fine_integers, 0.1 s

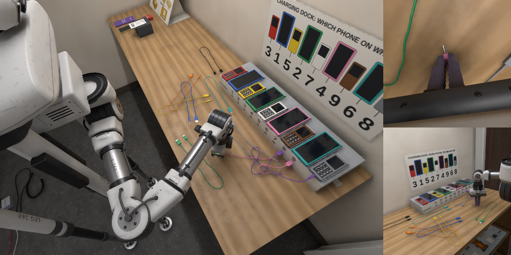R 559 -209 14, 0 1 -100, 64 77 1, 7. Base. Camera 383 -518 737, 15 55 -82, 89 -44 -13
55946,-20880,1418,10687,29538,104,681,0,0,0

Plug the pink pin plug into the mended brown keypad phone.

56412,-21219,4644,12194,28937,100,0,15,-6,2
